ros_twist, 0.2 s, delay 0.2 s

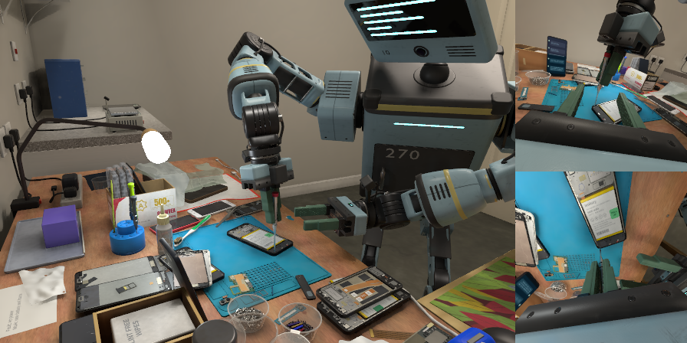R 552 -314 844, 10 18 -98, -88 48 0, 8. L 521 -253 836, 51 -86 0, -86 -51 0, 60. Camera 1232 -104 1169, -90 -33 -30, -34 94 0

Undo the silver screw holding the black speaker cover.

right_twist: {linear: {x: 0.010, y: 0.000, z: 0.004}, angular: {x: 0.00, y: 0.00, z: 1.37}}
right_gripper: {position: 0.000}
left_twist: {linear: {x: 0.000, y: 0.000, z: 0.000}, angular: {x: 0.00, y: 0.00, z: 0.00}}
left_gripper: {position: 0.060}
